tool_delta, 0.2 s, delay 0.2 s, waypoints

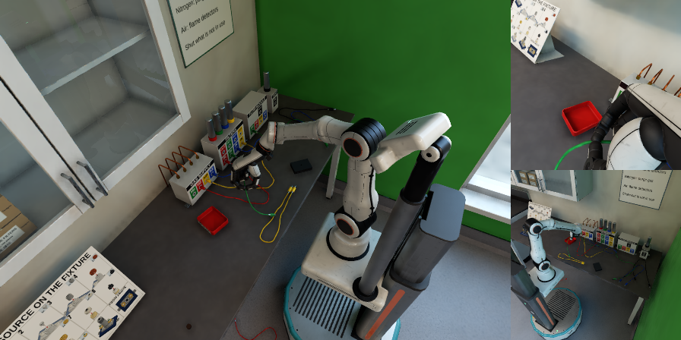R -117 1029 832, -2 94 -35, -99 2 11, 0, tips 25 57 154, 27 72 156, 9 64 89, -15 62 79, -31 59 72. Base. Camera 2049, -5 73 68, 100 7 0

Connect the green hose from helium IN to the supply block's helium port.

R487504561493500515500t505532478i507470476m500500499r500500500l501500501 B500500501
